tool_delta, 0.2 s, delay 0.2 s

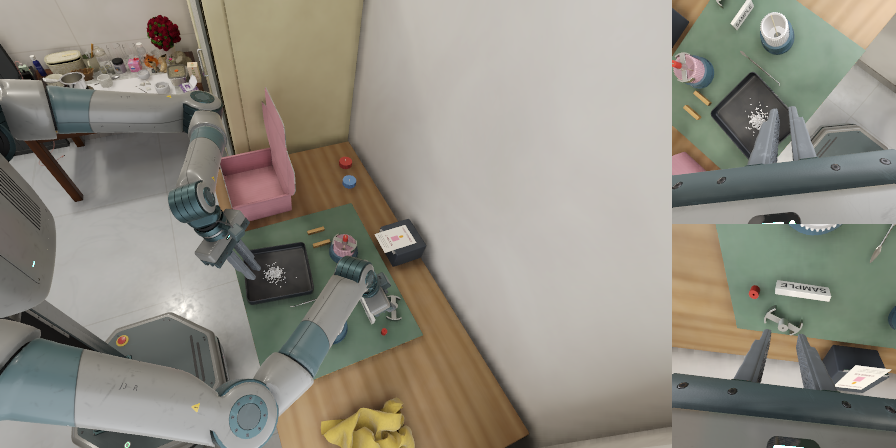R 198 892 411, 45 87 18, -36 0 93, 39. L -163 783 430, 34 94 -6, -37 7 -93, 15. Base. Camera 989, 5 80 60, 100 -6 0

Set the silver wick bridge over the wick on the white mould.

R486498528501499500500 L500500500500500500500 B500500500
